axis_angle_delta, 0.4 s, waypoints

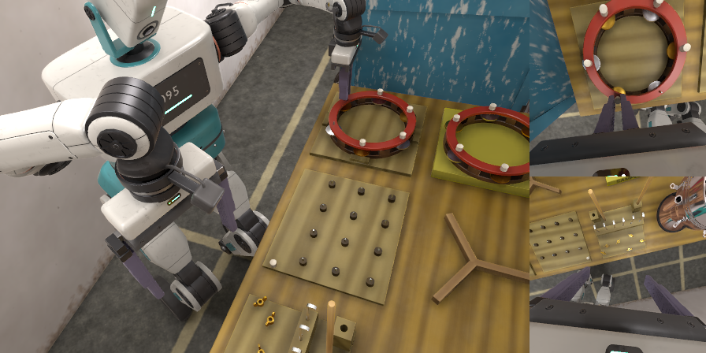R 470 -200 318, 0 0 -100, 0 -100 0, 128. L 252 464 72, 0 0 -100, 37 -93 0, 14. Base. Camera 782 -298 820, -50 41 -76, 72 69 -11

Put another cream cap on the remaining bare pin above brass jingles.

left position: 0.0 0.0 -0.9; rotation: -0.27 0.86 -0.43 0.2; gripper: 0.0
base: 0.0 0.0 0.0
